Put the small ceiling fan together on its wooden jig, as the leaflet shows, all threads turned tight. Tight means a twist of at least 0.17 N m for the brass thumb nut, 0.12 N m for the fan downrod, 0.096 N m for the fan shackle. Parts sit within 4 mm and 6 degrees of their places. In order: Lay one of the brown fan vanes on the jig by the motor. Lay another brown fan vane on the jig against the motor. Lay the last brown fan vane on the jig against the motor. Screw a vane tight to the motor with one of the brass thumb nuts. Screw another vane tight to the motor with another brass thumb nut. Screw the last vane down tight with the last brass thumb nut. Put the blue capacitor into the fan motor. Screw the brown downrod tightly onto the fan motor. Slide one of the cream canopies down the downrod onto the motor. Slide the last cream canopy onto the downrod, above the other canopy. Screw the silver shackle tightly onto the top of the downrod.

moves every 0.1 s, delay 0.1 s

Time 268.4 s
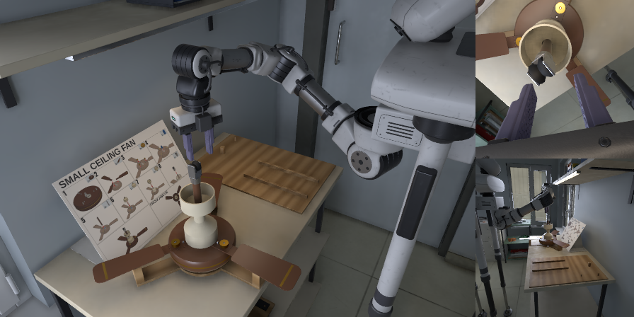C533 R476617431500600500584500554042e529583498

R554498506
R551499505
R546499504
R536499504e516503512
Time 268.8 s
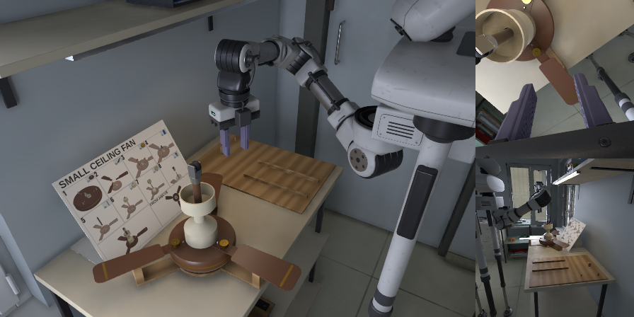C533 R500616433499600500584500554042e544581508

R525500503e510504509
R513500501e505502504
Re502500501
hold
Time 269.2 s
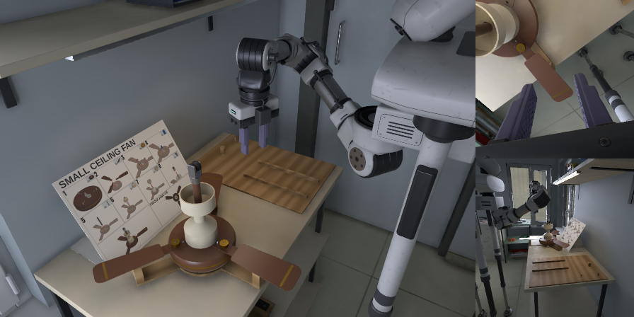C533 R507616434500600500584500554042e547582510

hold
hold
hold
hold
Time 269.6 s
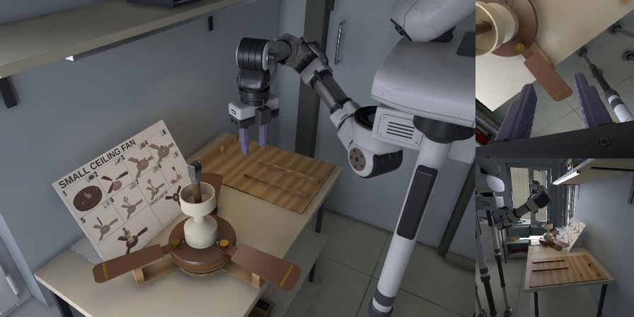C533 R507616434500600500584500554042e546582510

hold
hold
hold
hold
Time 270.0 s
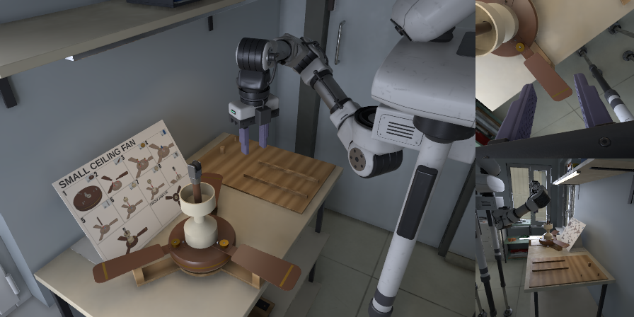C533 R507616434500600500584500554042e546582510

done
